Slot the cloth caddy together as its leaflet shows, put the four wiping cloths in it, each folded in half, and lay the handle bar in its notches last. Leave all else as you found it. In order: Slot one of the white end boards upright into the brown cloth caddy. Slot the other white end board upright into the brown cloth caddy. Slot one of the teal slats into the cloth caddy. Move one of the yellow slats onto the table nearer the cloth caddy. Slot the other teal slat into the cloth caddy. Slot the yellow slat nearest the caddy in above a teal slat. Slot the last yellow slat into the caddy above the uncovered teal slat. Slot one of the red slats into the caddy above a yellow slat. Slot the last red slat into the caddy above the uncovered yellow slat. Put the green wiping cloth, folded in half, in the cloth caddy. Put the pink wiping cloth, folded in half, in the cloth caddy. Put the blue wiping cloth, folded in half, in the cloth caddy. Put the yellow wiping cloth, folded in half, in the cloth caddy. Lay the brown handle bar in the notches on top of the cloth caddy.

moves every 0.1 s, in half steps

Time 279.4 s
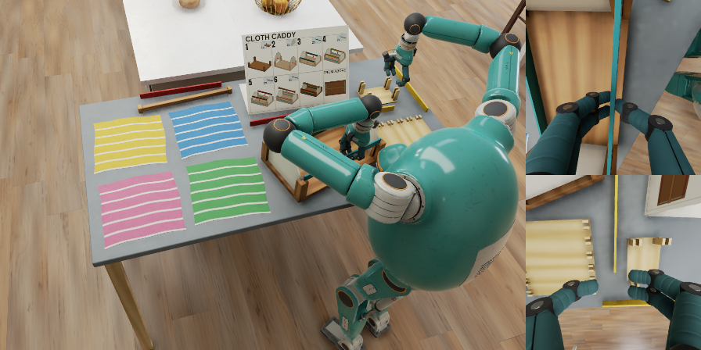C550 R637766590497600499468500595036t500473630i512526631m488526631e710711567 L588779505495600508554510416000t500508645i512491646m488491646e524720467

L500498500
L500492500t500480489m500518491
hold
hold
hold
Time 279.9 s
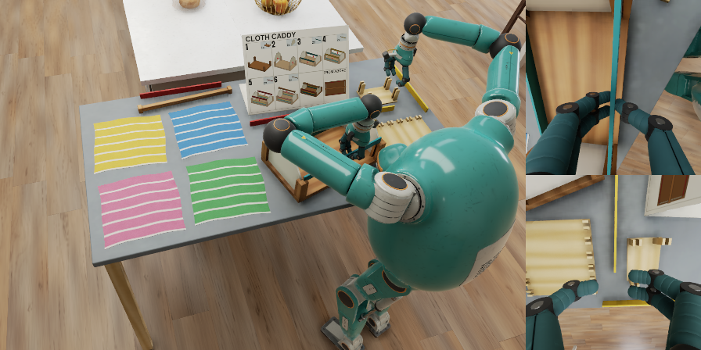C550 R637766590497600499468500595036t500473630i512526631m488526631e710711567 L588779505495600508554510416000t500508645i512491646m488491646e524719467

hold
L500494500
hold
L500498500501500502500
hold
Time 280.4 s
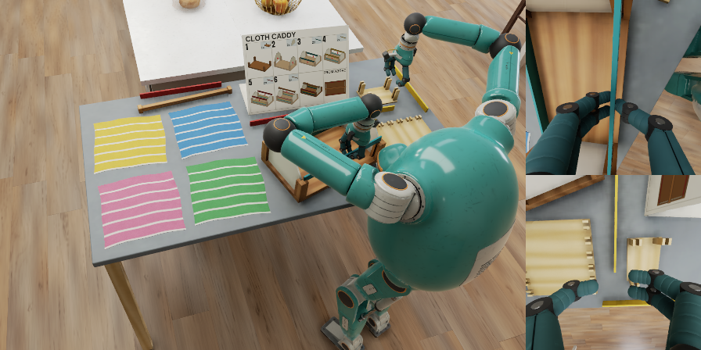C550 R637766590497600499468500595036t500473630i512526631m488526631e710711567 L588778505495599509554510416000t500508645i512491646m488491646e524719467

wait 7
L500502500
hold
L500502500
hold
hold
hold
hold
hold
L500500500
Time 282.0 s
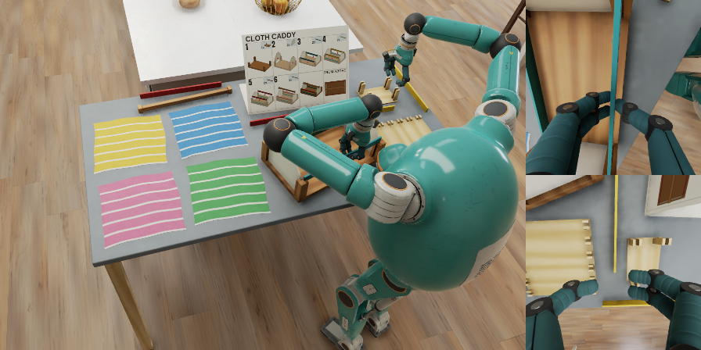C550 R637766590497600499468500595036t500473630i512526631m488526631e710711567 L588778505495599509554510416000t500508645i512491646m488491646e524719467

L500502500501500502500
L500504500499500503500
hold
L500502500499500503500
L500504500
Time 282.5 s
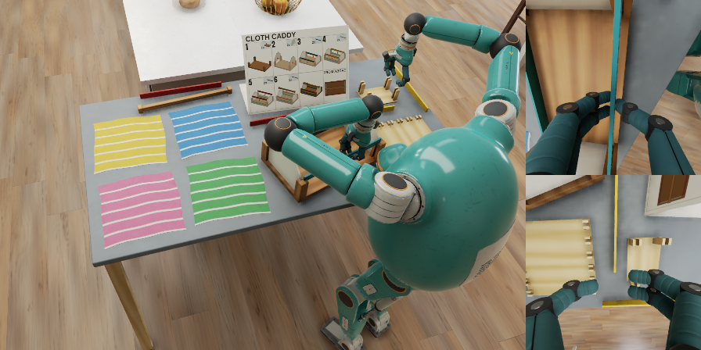C550 R637766590497600499468500595036t500473630i512526631m488526631e710711567 L588779505493599508554511416000t500508645i512491646m488491646e525719468

L500504500499500503500
L500504500
L500504500498500501500
L500504500498500501500
hold
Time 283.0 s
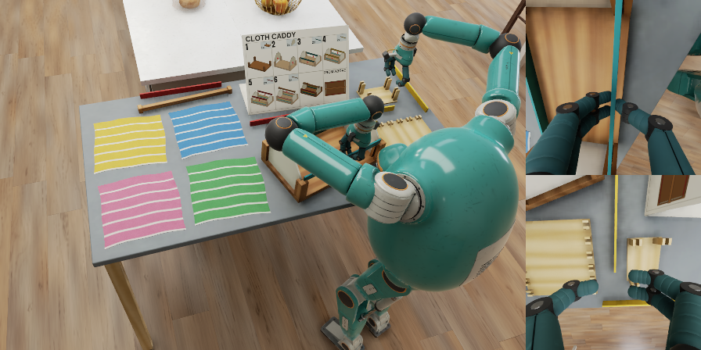C550 R637766590497600499468500595036t500473630i512526631m488526631e710711567 L588780505492599508554511416000t500508645i512492646m488491646e525719468

L500496500
L500494500
hold
hold
hold
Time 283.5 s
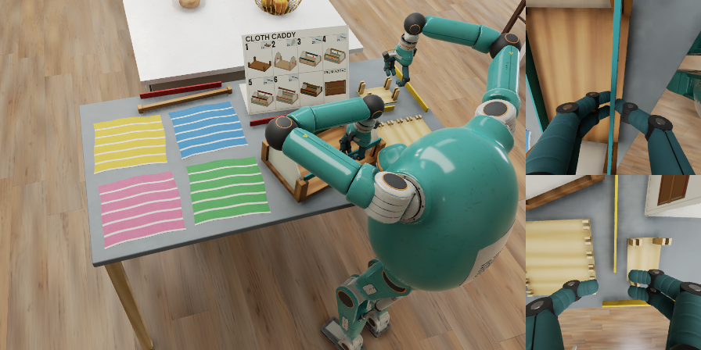C550 R637766590497600499468500595036t500473630i512526631m488526631e710711567 L588779505492599507554511416000t500508645i512492646m488491646e525719468

hold
L502494499
hold
hold
L503502501
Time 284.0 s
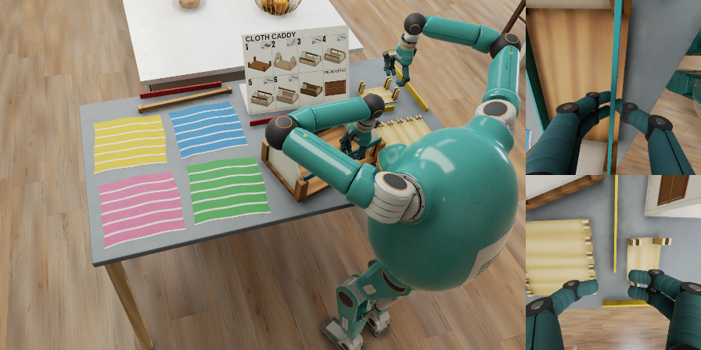C550 R637766590497600499468500595036t500473630i512526631m488526631e710711567 L588779505492599507554511416000t500508645i512492646m488491646e525719468

L503504501499500503500
L503504501
L503506503
L503508501
L503510501498502501500
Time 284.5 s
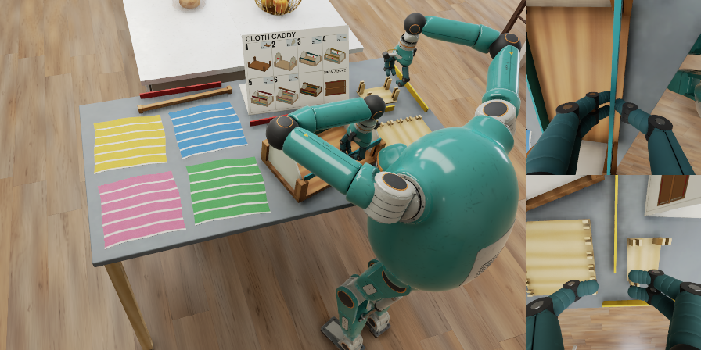C550 R637766590497600499468500595036t500473630i512526631m488526631e710711567 L588780505491599507554511416000t500508645i512492646m488491646e526719469

L503512501
L503514501
L504516500
L504516500
L503516501
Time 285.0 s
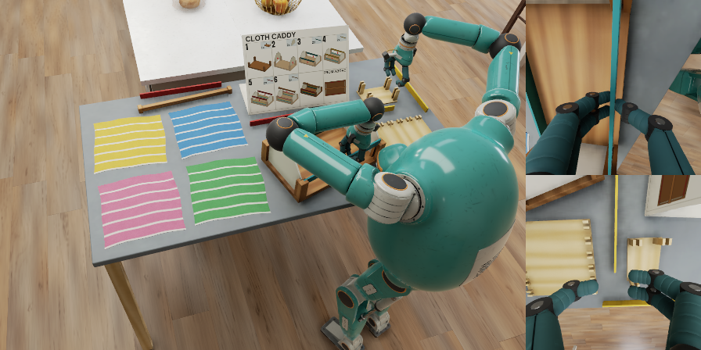C550 R637766590497600499468500595036t500473630i512526631m488526631e710711567 L588782505491599507553511416000t500508645i512491646m488491646e526721470

L503516501
L503516501
L503516501
L503514501
L503512501
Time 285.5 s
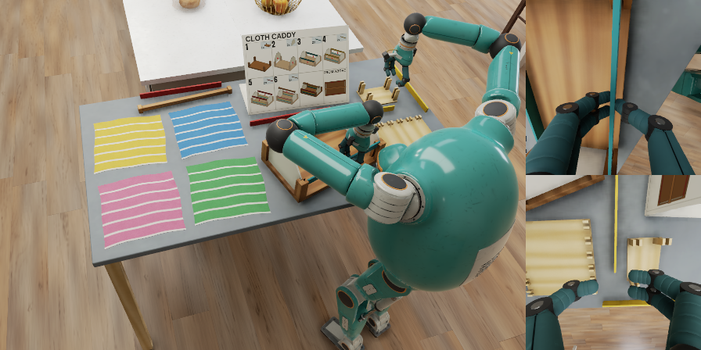C550 R637766590497600499468500595036t500473630i512526631m488526631e710711567 L588785505491599507553511416000t500508645i512491646m488491646e526722470

hold
hold
Lt500480490m500519490
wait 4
L503506501499500503500
hold
L502506499
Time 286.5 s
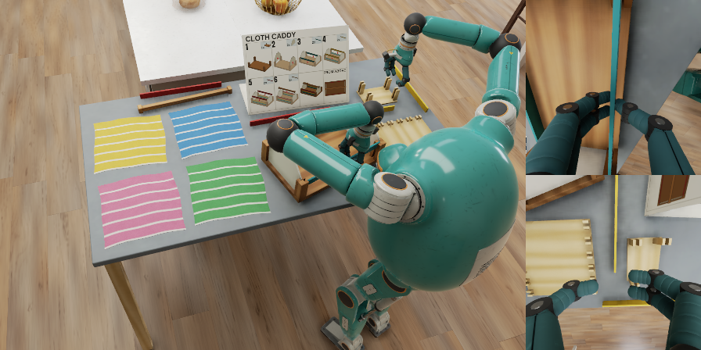C550 R637766590497600499468500595036t500473630i512526631m488526631e710711567 L588785505490599506553511416000t500508645i512491646m488491646e527723470

L502506499499500503500
L502506499497500503500
L502506499497500503500
L500506500
L500506500497500503500
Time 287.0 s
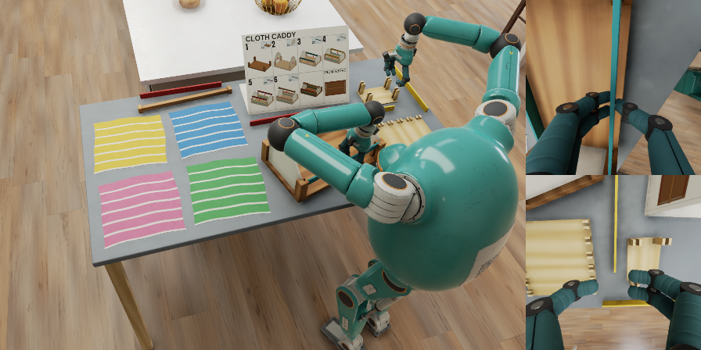C550 R637766590497600499468500595036t500473630i512526631m488526631e710711567 L588786505488599505553511416000t500508645i512491646m488491646e527723471

hold
L499504498
L499504498
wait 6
L499506498
L499508498
L499512498
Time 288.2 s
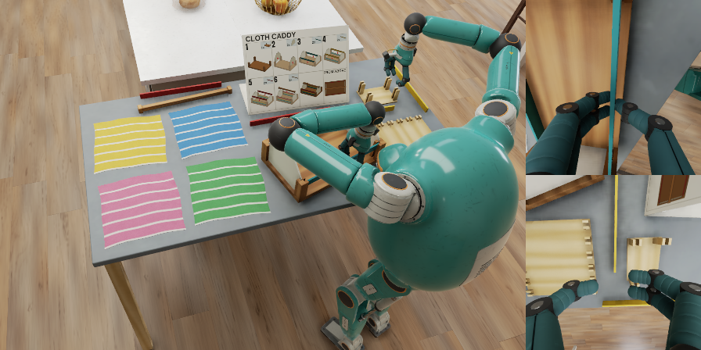C550 R637766590497600499468500595036t500473630i512526631m488526631e710711567 L588786505487599505553511416000t500508645i512491646m488491646e528723471

L499514498
L499514498
L499514498499500503500
L499516498
L499516498498500501500
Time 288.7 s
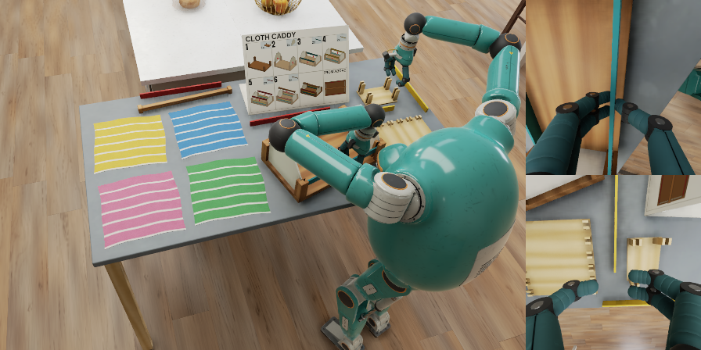C550 R637766590497600499468500595036t500473630i512526631m488526631e710711567 L588789505486599505553511416000t500508645i512491646m488491646e528725472

L499514498
L499514498498500501500
L499516498
L499516498
L499516498
